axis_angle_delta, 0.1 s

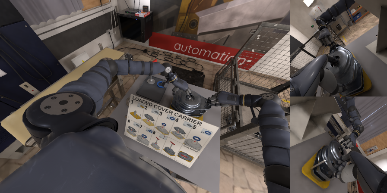R 623 -84 827, 16 30 -94, -30 92 25, 7, tips 15 37 125, 24 58 126, 7 59 125, -10 40 66, -22 39 60. L 568 101 818, 4 -16 -99, -30 94 -17, 65, tips 16 -8 124, 24 -90 126, 7 -86 126, -10 -43 55, -22 -42 50. Base. Head 38 54. Camera 109 45 1356, 46 36 -81, 62 -79 0

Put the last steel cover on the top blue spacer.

right position: 0.0 -0.1 0.0; rotation: -0.60 -0.79 -0.13 0.1; gripper: 0.2; thumb: 0.0 0.4 0.0; index: 0.0 -0.1 -0.1; middle: 0.0 0.0 0.0; ring: 0.0 0.0 0.0; little: 0.0 0.0 0.0
left position: -0.1 0.0 0.3; rotation: -0.93 -0.36 -0.04 1.3; gripper: 5.0; thumb: 0.3 -4.6 -1.2; index: 0.0 2.3 -0.2; middle: -0.2 2.2 -0.5; ring: 0.0 0.0 0.0; little: 0.0 0.0 0.0
base: 0.0 0.0 0.0
